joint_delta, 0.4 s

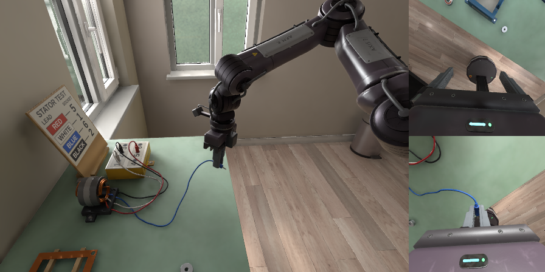R joints 39 126 -57 116 -63 19 -25, 267 -547 83, 8 0 -100, -87 -49 -7, 10. L joints 150 20 -127 97 -74 53 155, 465 121 280, 0 0 -100, 0 -100 0, 110. Torso joints 684. Base. Camera 549 -98 534, -39 -74 -56, -88 47 -1

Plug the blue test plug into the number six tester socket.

R555577500518572437432490 L499499500499501500501500 B500500500
